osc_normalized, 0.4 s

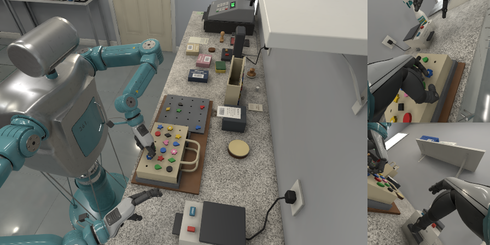R 489 -316 154, 58 52 -63, 45 45 77, 96, tips 15 -12 123, 21 106 124, 4 106 125. L 406 -69 87, -2 0 -100, -83 55 2, 18, tips 17 -24 106, 17 -69 108, 7 -44 74. Base. Camera 654 -612 859, -12 69 -72, 99 17 0

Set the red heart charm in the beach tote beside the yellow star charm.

[0.000, 0.000, 0.000, 0.000, 0.000, 0.000, -1.00, 0.000, 0.000, 0.000, 0.000, 0.000, 0.000, 0.000, 0.000, 0.000, 0.160, 0.306, 0.159, -0.005, -0.011, -0.171, 0.60, 0.000, 0.000, 0.000, 0.004, 0.026, -0.028, 0.000, 0.000, 0.000, 0.000, 0.000, 0.000]
